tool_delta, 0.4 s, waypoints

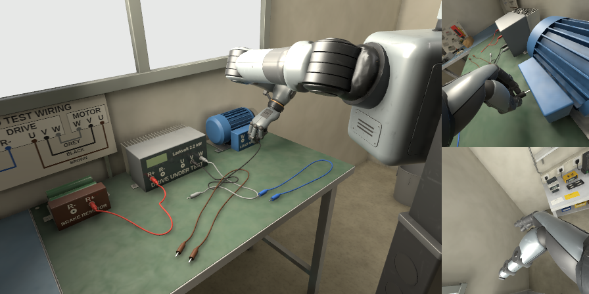R 687 1 1031, -62 39 68, 78 32 54, 96, tips 17 -13 122, 29 106 123, 6 107 125, -18 107 121. L 127 513 1062, -11 98 14, 75 -1 67, 6, tips 17 -37 123, 25 -59 124, 6 -58 123, -14 -42 56. Base. Camera 566, -2 46 89, 100 3 0

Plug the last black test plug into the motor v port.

R500500499 L502499502500500500494t502493498i500504499m500505498r500500500 B500500500
